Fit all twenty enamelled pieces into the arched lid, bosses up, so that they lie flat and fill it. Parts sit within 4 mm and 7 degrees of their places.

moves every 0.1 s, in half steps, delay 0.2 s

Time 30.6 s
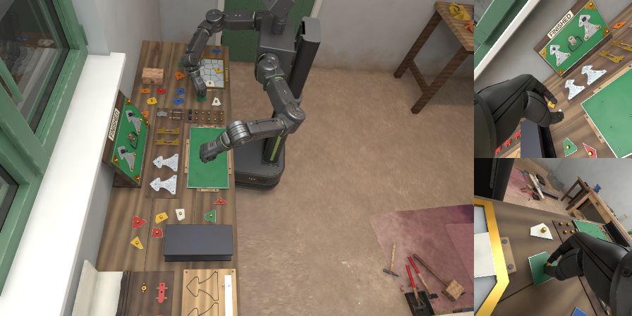C554 R482804575500600500564500423001t513530605i514548606m506537554r492534550l482534545e493742658 L497750430500600500600500509010t513477604i513446605m505463562r492466555l482467550e579726472

R524460635500514500500 L511552465500476500500r501500500
R530476669499518498500e551474661 L514572454500468500500
R532486687501520497500e573478673 L515584444500464500500e497510499
R535490696501520497500e593478673 L518594437498460501500
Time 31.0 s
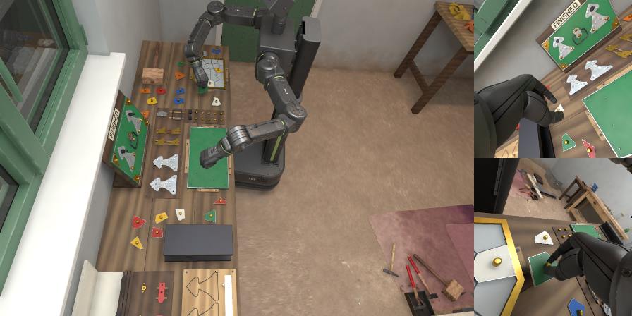C554 R485796593499600500558500419001t513529605i514548606m506537554r492535549l482535544e497736677 L499758424500600501598500521010t512476605i513445605m505463562r492466555l482467550e580725472

R536492698502520499500 L519600432498458501500
R534490699502520499500 L518602430498456501500
R536492701502520499500e645492639 L519602432497456499500
R536492701501520497500e652492618 L519598435497458499500
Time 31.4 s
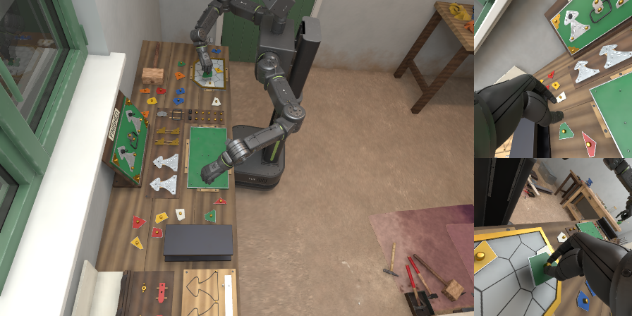C554 R490794623499600500549500413001t513529605i514548606m506537554r492535549l482535544e513734703 L501773414500600501591500542010t512476605i513445605m505463562r492466555l482467550e578728471

R537492700501520497500e656490599 L518592437497460499500
R534492687501518497500 L515586444497464499500
R531494671502516499500 L514578449497468499500
R523496631502512499500 L511564460498474501500
